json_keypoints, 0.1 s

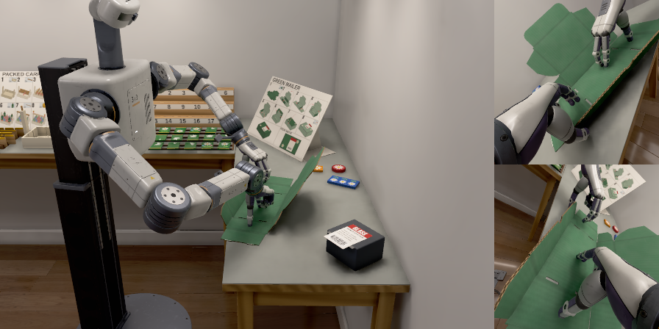R 479 42 814, 2 3 -100, 15 99 3, 96, tips 15 -14 122, 24 106 124, 6 110 125, -10 40 66, -21 39 60. L 432 264 834, 11 -11 -99, -89 42 -14, 58, tips 15 -11 125, 23 -83 126, 6 -83 126, -10 -40 66, -22 -39 60. Base. Camera 736 -1294 1594, -19 89 -40, 98 21 0
{"right": {"points": [476.6, 38.2, 933.9, 470.2, -15.5, 812.1, 487.4, 99.2, 815.9], "thumb": [15.3, -14.0, 122.3], "index": [23.7, 106.3, 124.1], "middle": [5.9, 109.8, 124.7], "ring": [-9.8, 40.4, 66.2], "little": [-21.4, 39.4, 60.1]}, "left": {"points": [419.1, 277.0, 952.7, 397.2, 280.5, 828.5, 466.8, 247.7, 839.7], "thumb": [14.9, -10.6, 124.6], "index": [23.4, -83.1, 125.8], "middle": [6.0, -83.4, 125.6], "ring": [-9.9, -40.1, 66.5], "little": [-21.5, -39.2, 59.9]}, "base": [0.0, 0.0, 0.000]}

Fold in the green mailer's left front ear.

{"right": {"points": [477.7, 38.5, 918.3, 469.3, -16.7, 798.3, 485.8, 94.0, 798.4], "thumb": [15.5, -5.9, 124.4], "index": [23.6, 106.3, 124.3], "middle": [6.4, 99.3, 127.7], "ring": [-9.8, 39.9, 65.5], "little": [-21.2, 39.4, 60.2]}, "left": {"points": [448.7, 271.2, 961.4, 426.6, 275.0, 837.2, 496.2, 241.4, 848.4], "thumb": [14.6, -10.0, 124.5], "index": [23.3, -82.5, 125.8], "ring": [-10.0, -40.1, 65.8], "little": [-21.1, -39.2, 59.3]}, "base": [-0.1, 0.0, 0.000]}
